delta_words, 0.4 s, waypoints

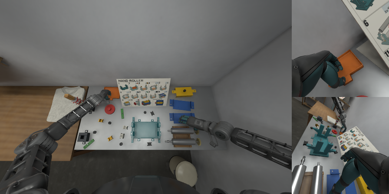R 295 719 65, 0 100 1, -85 0 53, 96, tips 15 -12 123, 21 106 124, 4 106 125, -13 107 122. L -344 860 334, 1 100 0, -3 0 -100, 25, tips 16 -29 123, 21 -68 124, 4 -71 125, -12 -74 122. Base. Head 0 69. Camera 1722, 0 93 36, 100 0 0

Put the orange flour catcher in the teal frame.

Rt500500500i500500500r500500500 L left 3 down 40 near 4 open 13t499509502i500494501m500498501r500500500 B500500500
